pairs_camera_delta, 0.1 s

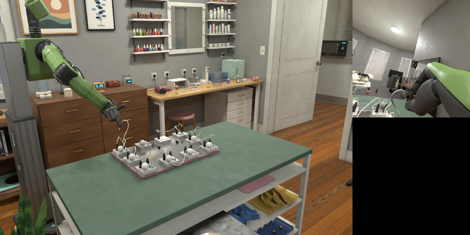R -269 33 1341, 48 75 -46, -5 -50 -86, 0, tips 13 36 124, 16 58 126, 7 45 66, -10 42 58. Base. Camera 1415, -2 -96 -29

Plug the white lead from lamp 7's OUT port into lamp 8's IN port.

position x=+24 y=-7 z=+17 rotation rx=+7.1 ry=+3.7 rz=-5.6 grip=-1 thumb thumb_x=+2 thumb_y=+10 thumb_z=-3 index index_x=+2 index_y=-10 index_z=-3 middle middle_x=+0 middle_y=+0 middle_z=-2 ring ring_x=+0 ring_y=+1 ring_z=-1 | base forward=+0 left=+0 turn_left=+0.0
